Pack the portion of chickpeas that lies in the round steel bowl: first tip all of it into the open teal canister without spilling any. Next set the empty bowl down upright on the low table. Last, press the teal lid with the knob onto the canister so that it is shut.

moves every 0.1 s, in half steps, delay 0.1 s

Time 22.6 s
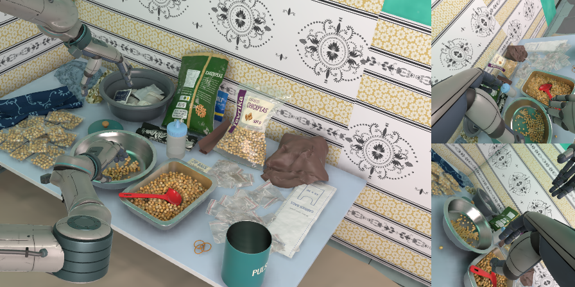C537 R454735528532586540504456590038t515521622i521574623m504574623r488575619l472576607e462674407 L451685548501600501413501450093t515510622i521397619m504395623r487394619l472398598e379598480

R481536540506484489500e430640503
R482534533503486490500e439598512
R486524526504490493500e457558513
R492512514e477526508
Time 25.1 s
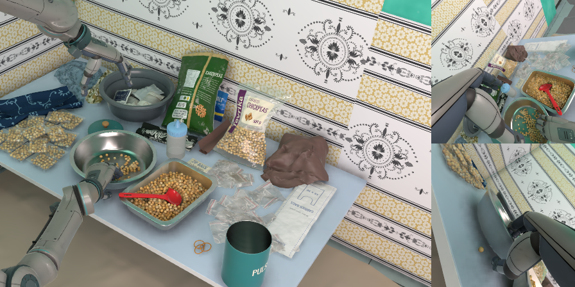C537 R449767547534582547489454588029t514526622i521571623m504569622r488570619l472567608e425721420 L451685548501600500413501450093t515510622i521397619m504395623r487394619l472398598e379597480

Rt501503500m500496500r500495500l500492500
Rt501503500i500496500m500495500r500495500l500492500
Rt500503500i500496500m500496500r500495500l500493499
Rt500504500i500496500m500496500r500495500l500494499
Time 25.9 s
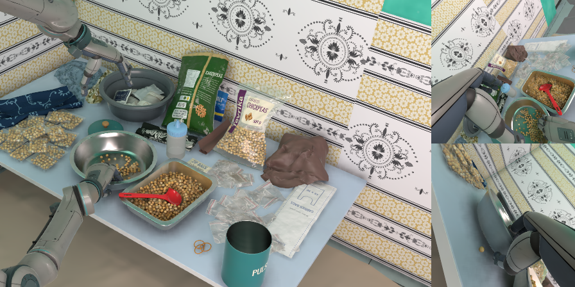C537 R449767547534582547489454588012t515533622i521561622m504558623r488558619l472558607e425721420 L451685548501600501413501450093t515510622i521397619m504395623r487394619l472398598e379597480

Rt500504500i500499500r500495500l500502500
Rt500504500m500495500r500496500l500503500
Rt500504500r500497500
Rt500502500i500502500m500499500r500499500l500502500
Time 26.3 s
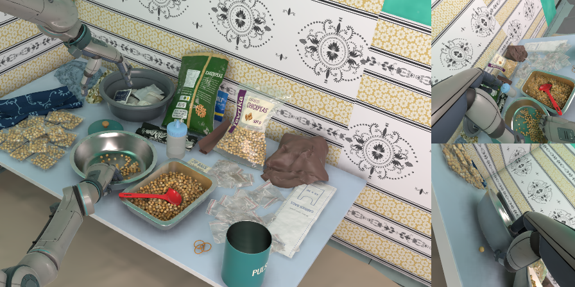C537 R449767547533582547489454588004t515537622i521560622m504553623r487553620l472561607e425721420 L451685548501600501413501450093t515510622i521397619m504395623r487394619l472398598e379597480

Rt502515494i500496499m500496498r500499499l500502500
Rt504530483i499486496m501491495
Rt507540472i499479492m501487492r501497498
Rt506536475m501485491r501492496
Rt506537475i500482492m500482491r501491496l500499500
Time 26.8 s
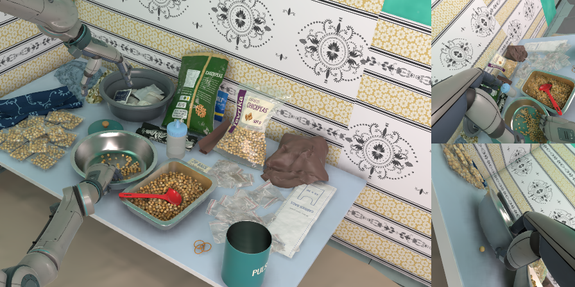C537 R449767547534582547489454588000t516542620i520555621m505554623r487554620l472564607e425721420 L451685548501600500413501450093t515510622i521397619m504395623r487394619l472398598e379597480

Rr501493497
hold
Rm500483491
hold
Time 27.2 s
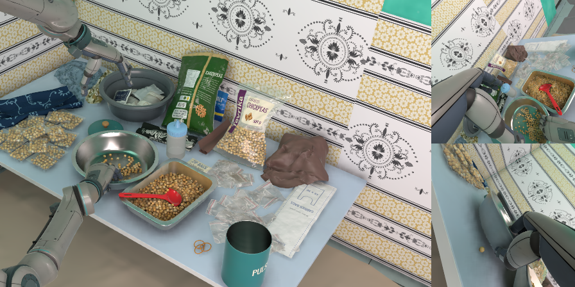C537 R449767547534581547488454588000t516542621i521555621m505553623r488553619l472563607e425721420 L451685548501600500413501450093t515510622i521397619m504395623r487394619l472398598e379597480

R501494498
R501486498e497504496
R500472500e497504496
R500460500e503500495
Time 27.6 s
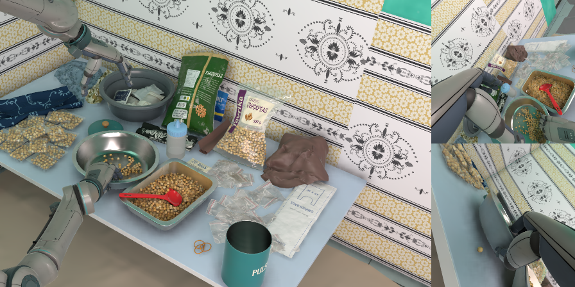C537 R449765547533582547488454588000t517542621i521555621m504552623r488552619l472563607e425722419 L451685548501600500413501450093t515510622i521397619m504395623r487394619l472398598e379597480

R502444501502498501500e513496493
R500436500499496502500e520492493
R500428500
R500432500500498500500
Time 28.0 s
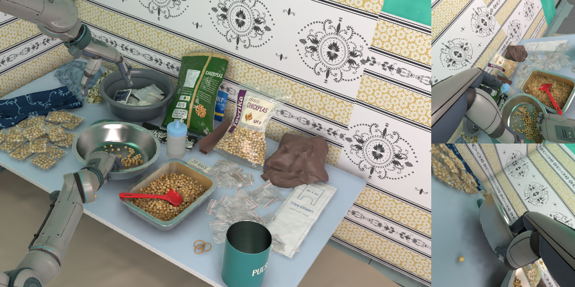C537 R449755547532582547488455588000t517542621i521555621m504552623r488552619l472563607e428721418 L451685548501600500413501450093t515510622i521397619m504395623r487394619l472398598e379597480

R500446500
R500464500502498501500t504537475m501483490r501496498
R500482500
hold
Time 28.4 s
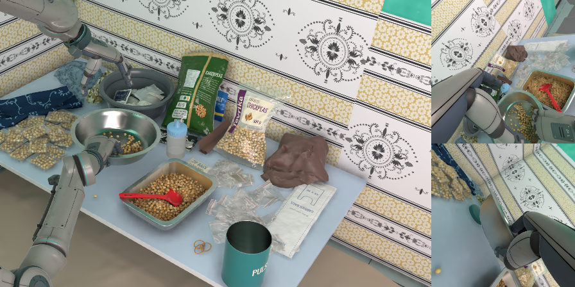C537 R449743547531583547487455588000t517542621i521555621m504552623r488552619l472563607e432718417 L451685548501600500413501450093t515510622i521397619m504395623r487394619l472398598e379597480

hold
R500498500
R500498500503500499500
hold
hold
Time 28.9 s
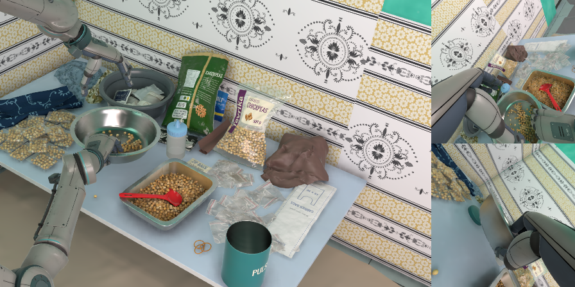C537 R449743547531583547486455588000t517542621i521555621m504552623r488552618l472563607e431718417 L451685548501600500413501450093t515510622i521397619m504395623r487394619l472398598e379597480

Rt503537476r500497499
hold
hold
hold
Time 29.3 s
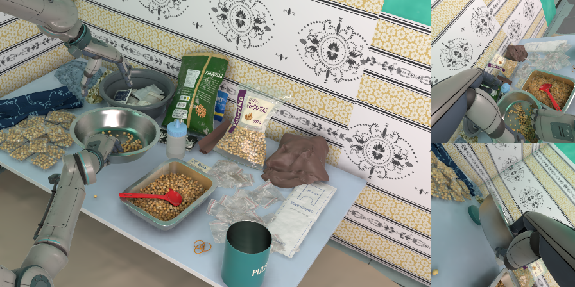C537 R449743547531582547486455588000t516542621i521555621m504552623r488553619l472563607e431718417 L451685548501600500413501450093t515510622i521397619m504395623r487394619l472398598e379597480

Rm502482489r500495498
hold
hold
hold
hold
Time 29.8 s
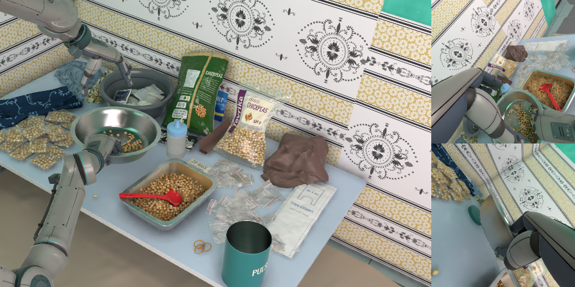C537 R449743547531582547486455588000t516542621i521555621m503552623r487552619l472563607e431718417 L451685548501600500413501450093t515510622i521397619m504395623r487394619l472398598e379597480

hold
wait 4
Rt502537476m502482489
hold
R502496496
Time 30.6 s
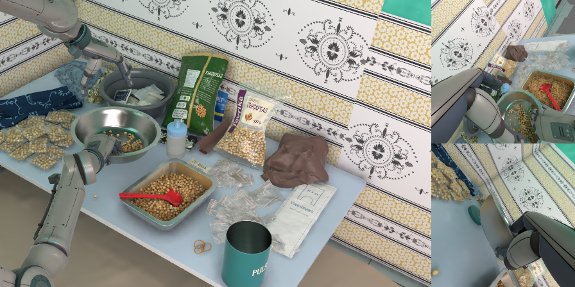C537 R449743547531582547486455588000t516542621i521555621m504552623r487552619l472563607e431718417 L451685548501600500413501450093t515510622i521397619m504395623r487394619l472398598e379597480

R507492492
R517486482503500499500
R528478470
R540472456504500497500
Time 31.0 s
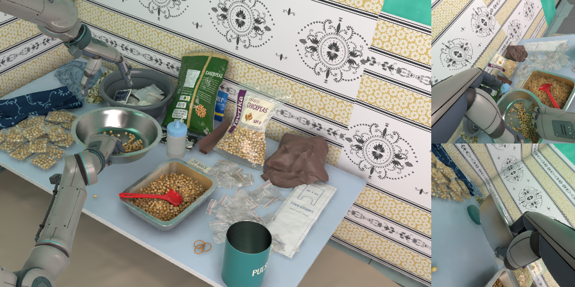C537 R451742545531582547486455588000t516542621i521555621m504552623r487552619l472563607e433718415 L451685548501600500413501450093t515510622i521397619m504395623r487394619l472398598e379597480

R551464443506500497500e532490445
R560462435506500497500e535484435
R565460431e540476431
R567460427504500497500m501481488
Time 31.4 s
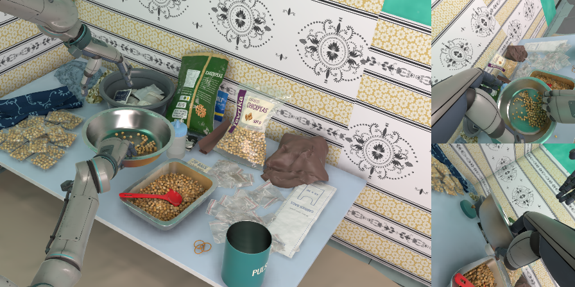C537 R462735534533580549485453587000t516542621i521555621m505552623r487552619l472563607e440716404 L451685548501600500413501450093t515510622i521397619m504395623r487394619l472398598e379597481

R567464427506500497500
R569464428503500495500
R569462428497502494500
R567460431490502490500e528448449
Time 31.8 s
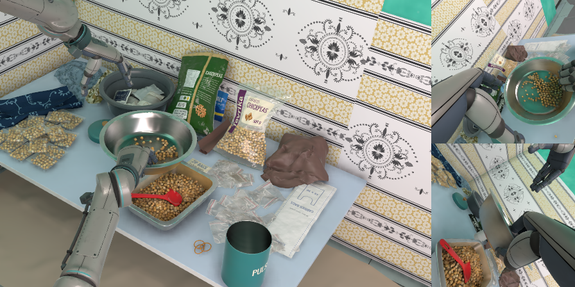C537 R477727518535578551484451586000t516542621i521555621m504552623r487552619l472563607e449707388 L451685548501600500413501450093t515510622i521397619m504395623r487394619l472398598e379598480

R567460431484502487500e524450456
R566460433483502486500t501536477i499483493e521450461
R566460433481502485500e517450464
R563460434480500482500e514452469
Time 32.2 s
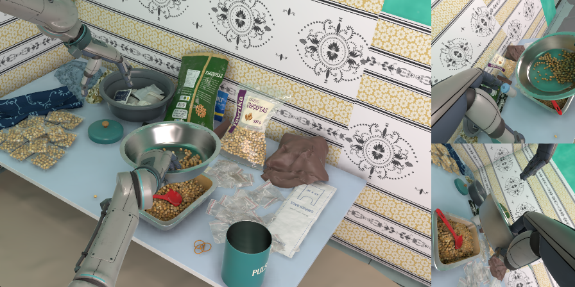C537 R493717500544580540482464592000t516542621i521555621m504552623r487552619l472563607e455693376 L451685548501600500413501450093t515510622i521397619m504395623r487394619l472398598e379597480

R564460432476502480500e511456472
R567460431475504479500e510458478
R566460433475502479500e508460481
R565462435474502477500e506464485
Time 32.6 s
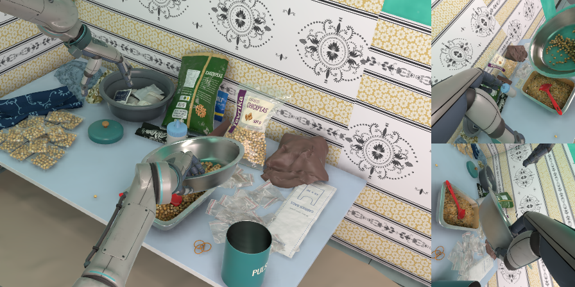C537 R506710487555579527480482596000t516541621i521555621m504552623r487552619l472563607e457686372 L451685548501600500413501450093t515510622i521397619m504395623r487394619l472398598e379598480

R565462435474504477500e506468489
R561464438474504477500m501480487e505472491
R557468440474502477500e504474493
R556470444472502476500e505474498
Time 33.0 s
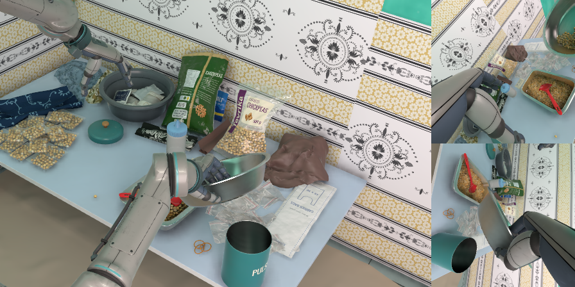C537 R520702473568573510480505598000t516541621i521554621m504552623r487553619l472563607e458679369 L451685548501600500413501450093t515510622i521397619m504395623r487394619l472398598e379598480

R551474448472504476500e504480500
R549476451474504477500e503486499
R545478454475504475500e503486499
R545480454475504475500e503486499
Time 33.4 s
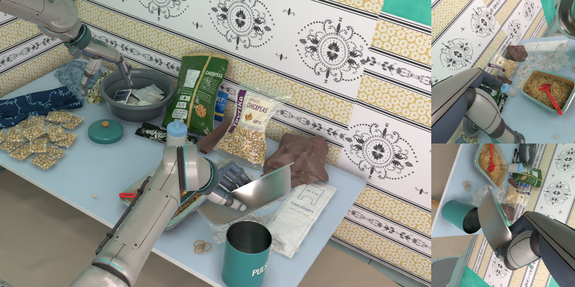C537 R532696461579561495485529595000t516541621i521554621m505552623r487553619l472563607e459675368 L451685548501600500413501450093t515510622i521397619m504395623r487394619l472398598e379597480

R539482462476504478500e503494504
R533488468476504480500
R525492475480504482500
R519492481485504485500
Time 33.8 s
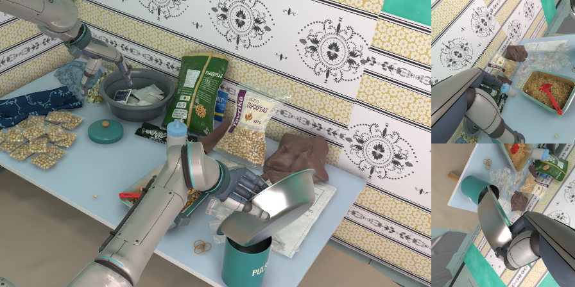C537 R541692451588545482493548587000t516541621i521554621m505552623r487553619l472563607e459673369 L451685548501600501413501450093t515510622i521397619m504395623r487394619l472398598e379597480

R511494488491504491500
R506498494496502495500
R501498498499500497500t501536477m501479486r502494498
R500498500
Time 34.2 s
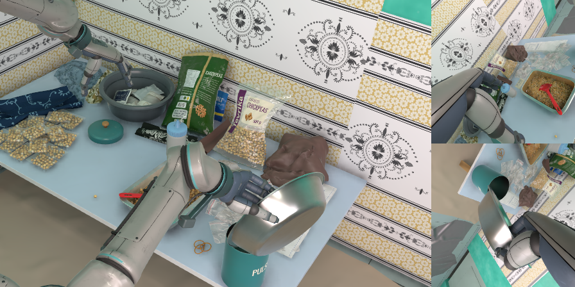C537 R545691448590536476499556583000t515541621i521554621m505552623r487553619l472563607e459672369 L451685548501600500413501450093t515510622i521397619m504395623r487394619l472398598e379597480

hold
hold
hold
hold
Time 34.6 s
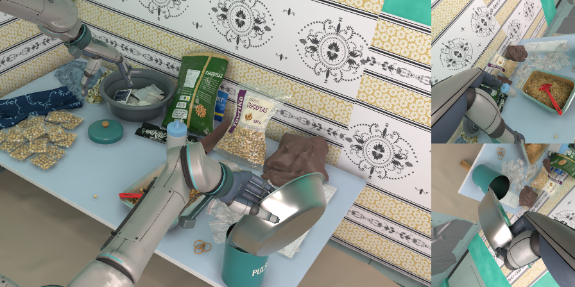C537 R545691448590536477499556583000t515541621i521554621m504552623r488553620l472563607e459672369 L451685548501600500413501450093t515510622i521397619m504395623r487394619l472398598e379597480

hold
hold
R500498500
hold
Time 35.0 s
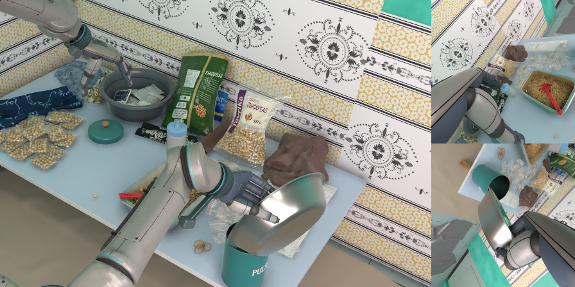C537 R545691448590536477499556583000t515541621i521554621m504552623r488553620l472563607e459672369 L451685548501600500413501450093t515510622i521397619m504395623r487394619l472398598e379597480

hold
hold
hold
Rm502478485r500493497
